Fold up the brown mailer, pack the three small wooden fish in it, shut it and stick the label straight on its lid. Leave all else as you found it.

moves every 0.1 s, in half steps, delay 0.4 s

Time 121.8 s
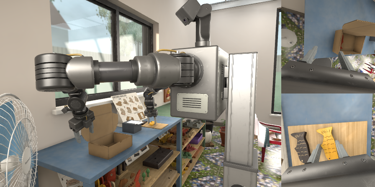C505 R524605660511595530594500466047e559508607 L432573473498589545556464575069e441497382

R446464381498460499500
R442480373498462499500
R440486369498462499500e469476488
R442484369498462499500e454474481
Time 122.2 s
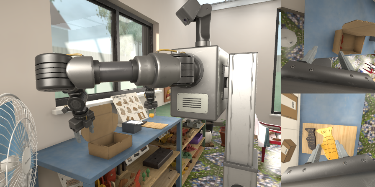C505 R522585654505594532598501482047e569493612 L433573473498589545556464575069e441497382

R443486367498462499500e449476478
R442492369500462500500e440490474
R441498370500462500500e432494468
R442506369498462499500e430498464
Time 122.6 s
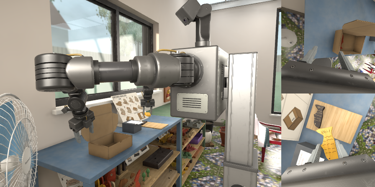C505 R511579630497594533600500508047e567487611 L432573473498589545556464575069e441497382

R443510372498462499500e425504457
R442514369500462500500e421506449
R443516372500462500500
R440518372500462500500
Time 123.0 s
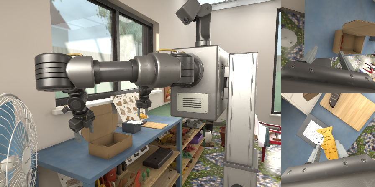C505 R502577608490594531595500531047e556484606 L433573473498589545556464575069e441497382

R432516376497464500500
R426518381499466502500
R421520385499466502500e426518421
R417520387500466500500e428518413
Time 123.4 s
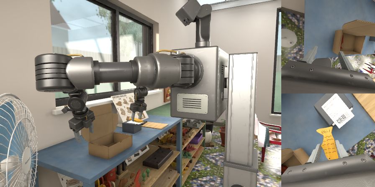C505 R489580579482594527582499557047e541485596 L433573473498589545556464575069e441497382

R413518389500468500500e432516406
R430518412500474500500
R461508452
R491502489499496502500
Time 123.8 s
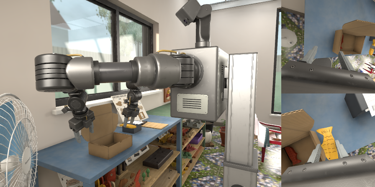C505 R478583558477595522569500573047e525489581 L433573473498589545556464575069e441497382

hold
hold
hold
R498498499
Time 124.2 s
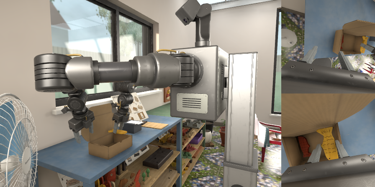C505 R463587538473595518553499585047e515492566 L432573472498589545556464575069e441497382

hold
R500496500
hold
R500498500
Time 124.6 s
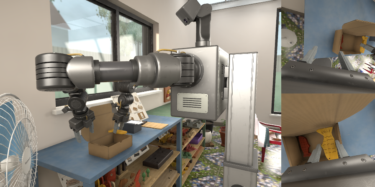C505 R462587538473595517552500585047e516492567 L433573473498589545556464575069e441497382

hold
hold
R497536500
R494574501500498500500
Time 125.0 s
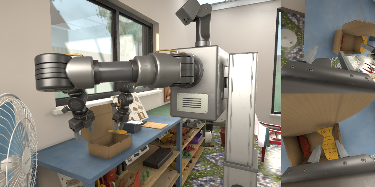C505 R462586538473595517552500585047e516492567 L433573473498589545556464575069e441497382

R493600502
R494594505
R496570505
R499542502
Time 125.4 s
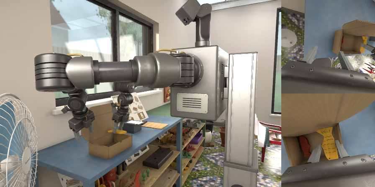C505 R462588538473595517552500585047e515493567 L433573473498589545556464575069e441497382

R499516502
R501506498502500501510
R500500500500500500507
R500500500500500500500
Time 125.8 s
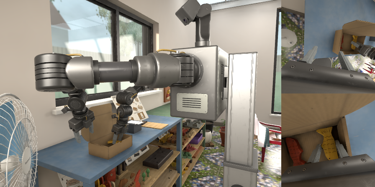C505 R461606538473595517552500586047e515506564 L432573473498589545556464575069e441497382

hold
R502494501
R502470497
R505440494 L504498501499502502500
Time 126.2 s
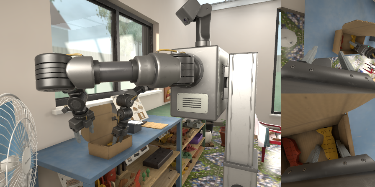C505 R461608538472595517552500586057e515508563 L433573473498589545556464575069e441497382

R516404492498500499500e503424517 L518494506494510505500
R533386499497504498513 L535488510487520508500
R557400534498520499500 L545484516485526511500
R576432573500540497500 L548484515483528510500
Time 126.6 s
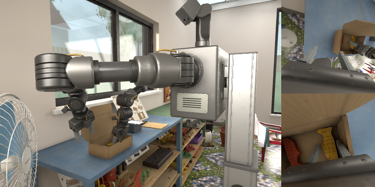C505 R461606538472595517552500586054e515507564 L432573473498589545556464575069e441497382

R583460603501552498500e547450564 L548484515483526510500
R581472613501552498500e551450562 L545484516483526510500
R575480621501548498500e563462570 L545486513483526513500
R565486624500544500500e569480572 L545484513483528513500
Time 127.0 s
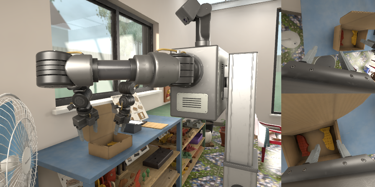C505 R466587539473595517555500583060e517492570 L438571474499592539565471570069e440494388

R558490631500542500500 L548484513483528510500
R551490634500540500500 L544484515484524508500
R550490635501540498500 L529492508488516506500
R549490633501538498500
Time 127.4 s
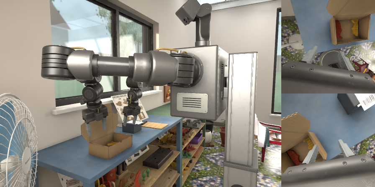C505 R480581557480595525577500563067e527483583 L446568477498595530577482561069e438488399

R548492631501538498500e565494543 L501500498
R545494632500538500500
R542500632502538501500
R540506636502540501500
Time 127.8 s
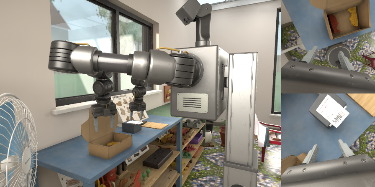C505 R492578587488595529593500536067e542482596 L455565480495598519588495547069e438483411

R540512636503540500500
R539516633501538498500
R543522628500538500500
R547530626502540501500
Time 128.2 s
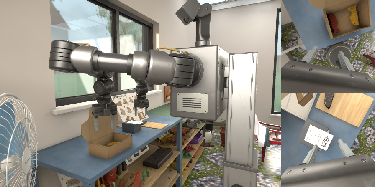C505 R500577613497595531599500511067e554482604 L455565479495598519588495547069e438483412

R555544622502540501500
R555550612503536500500
R537534572503522500500
R513514529
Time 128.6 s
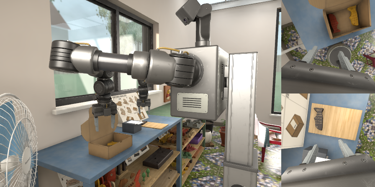C505 R508580639506595531599499484067e557488607 L455565480495598519588495547069e438483412

hold
R498498496502500501500
hold
hold
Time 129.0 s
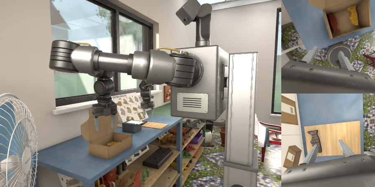C505 R518588660513595529592499461067e553499605 L455565480495598519588495547069e438483412

hold
hold
hold
R501502498 L502498497
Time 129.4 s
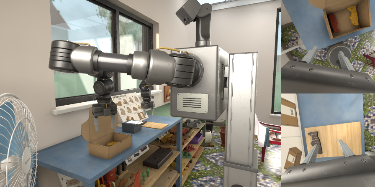C505 R518588660512595530592500461067e554499605 L455565479495598519588495547069e438483412

hold
hold
hold
hold
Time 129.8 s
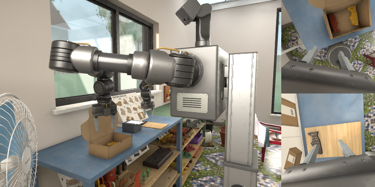C505 R518588661512595530592501461067e554499605 L455565480496598519588495547069e438483412

B504500500
B516500500
B531500500
B540500500
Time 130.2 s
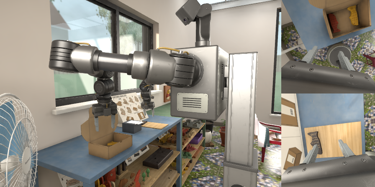C505 R518589661512595530592501461067e554499605 L455565479495598519588495547069e438483412

B537500500
B526500500
L508496496502500501500
hold
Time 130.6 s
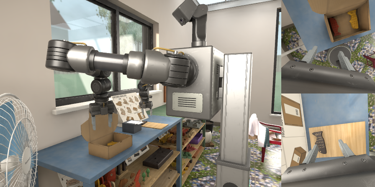C505 R514588663512595531592501461067e548499608 L451564482495598519588496547069e432483415

hold
hold
hold
hold
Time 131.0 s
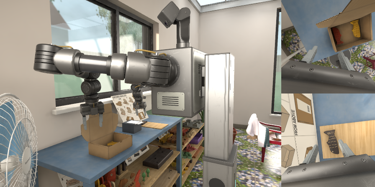C505 R501590671513595530592499461067e539499615 L438566490496598518588494547069e422483421

hold
hold
hold
hold
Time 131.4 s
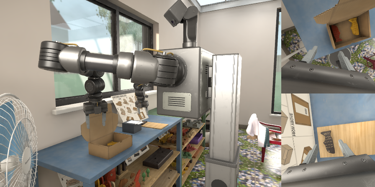C505 R504588669512595530592501461067e539499614 L441565488495598519588495547069e423483420

hold
R498534499
R502564497498502499500
R508582493
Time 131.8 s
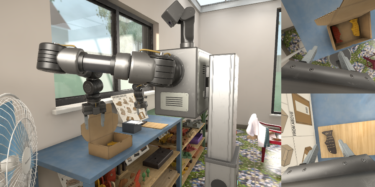C505 R503588669512595530592501461067e539499614 L441565488495598519588495547069e423483421

R505574496
R501558498
R500538500
R499518502
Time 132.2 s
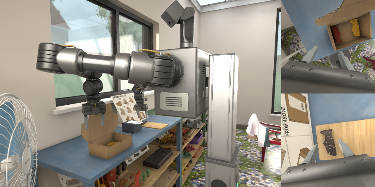C505 R503597669513595529592500460067e538503613 L440566489495598519588495547069e423483421

R502506501500500500466
hold
hold
hold
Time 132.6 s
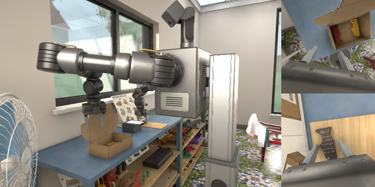C505 R504606669513595529592500460067e534513609 L440565489495598519588495547069e423483421

hold
hold
R500496500
R500480500
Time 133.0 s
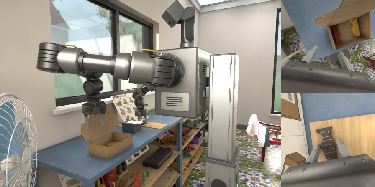C505 R504607669513595529592500460048e534514609 L440565489495598519588495547069e423483421

R501456498
R503418490500496500500
R502392474500488500500
R493392445500476500500
R483412415500468500500e558412525
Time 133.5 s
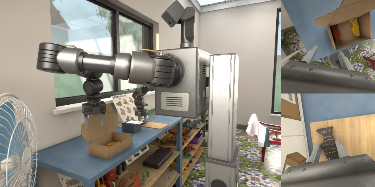C505 R504606669513595529592500460047e534513610 L440565489495598519588495547069e423483421

R472442393498462499500
R464466380498458499500
R460478374498456499500
R457482372498456499500
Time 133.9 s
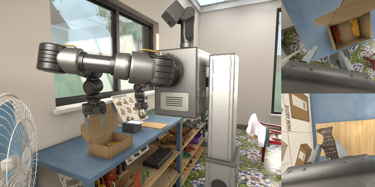C505 R504588664510595531595500467047e545497617 L440565489495598519588495547069e423483421

R457484372498454499500
R457488372498452499500e465480484
R457494369498450499500e455484480
R454496373498448499500e450488476
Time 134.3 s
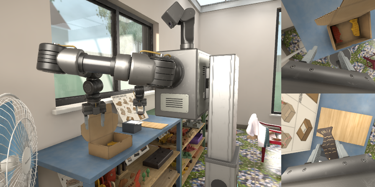C505 R498580642502594533600500494047e550487619 L440565489495598519588495547069e423484420

R454502373498446499500e446498473
R457500382500448500500e447498471
R473500421500466500500e465494480
hold
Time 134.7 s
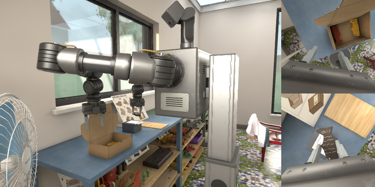C505 R490577617492594532597500526047e544483616 L440565489495598519588495547069e423483421

hold
hold
hold
hold
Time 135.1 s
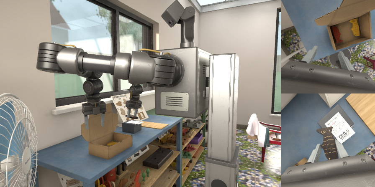C505 R482577597483594528584500554047e534482611 L440565489495598519588495547069e423483421

R500500497500500500500 B499500500
B491500500
B476500500
B463500500
